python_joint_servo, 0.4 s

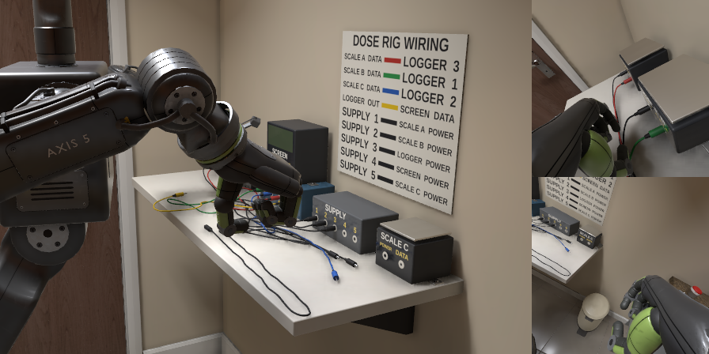R joints 98 118 -76 122 116 -71 -7, 280 -420 262, 0 23 -97, 96 26 6, 10, tips 18 29 106, 17 65 108, 6 43 74, -10 40 66, -21 39 60. L joints 87 80 -109 85 48 -79 129, 406 656 54, 18 14 -97, 29 -95 -8, 11, tips 17 -29 107, 17 -66 108, 7 -44 72, -10 -41 62, -22 -40 56. Torso joints 456. Base. Camera 146 -1071 504, 21 94 -25, 98 -22 1
right.servo_j([1.704, 2.065, -1.325, 2.124, 2.033, -1.244, -0.116])
right.gripper.move(0.010)
right.move_thumb(0.018, 0.029, 0.106)
right.move_index(0.017, 0.065, 0.108)
right.move_middle(0.006, 0.043, 0.074)
right.move_ring(-0.010, 0.040, 0.066)
right.move_little(-0.021, 0.039, 0.060)
left.servo_j([1.516, 1.392, -1.907, 1.480, 0.831, -1.374, 2.246])
left.gripper.move(0.011)
left.move_thumb(0.017, -0.029, 0.107)
left.move_index(0.017, -0.066, 0.108)
left.move_middle(0.007, -0.044, 0.072)
left.move_ring(-0.010, -0.041, 0.062)
left.move_little(-0.022, -0.040, 0.056)
torso.move(0.456)
base.move(0.000, 0.000, 0.000)

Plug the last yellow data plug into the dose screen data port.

right.move_thumb(0.017, 0.030, 0.107)
right.move_index(0.018, 0.065, 0.107)
right.move_middle(0.006, 0.043, 0.075)
right.move_little(-0.021, 0.039, 0.059)
left.servo_j([1.485, 1.683, -1.871, 1.846, 0.772, -1.494, 2.383])
left.gripper.move(0.010)
left.move_thumb(0.017, -0.029, 0.106)
left.move_index(0.017, -0.064, 0.108)
left.move_middle(0.007, -0.044, 0.074)
left.move_ring(-0.010, -0.041, 0.065)
left.move_little(-0.021, -0.040, 0.059)
